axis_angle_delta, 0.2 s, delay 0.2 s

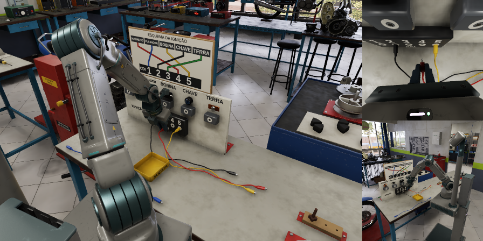R 562 167 103, 38 -5 -92, -11 -99 1, 11. Base. Camera -230 -280 714, 77 35 -54, 41 -91 -1

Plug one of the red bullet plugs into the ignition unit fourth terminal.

position: 2.9 -0.4 -1.9; rotation: -0.09 -0.60 -0.80 6.6; gripper: 0.0
base: 0.0 0.0 0.0
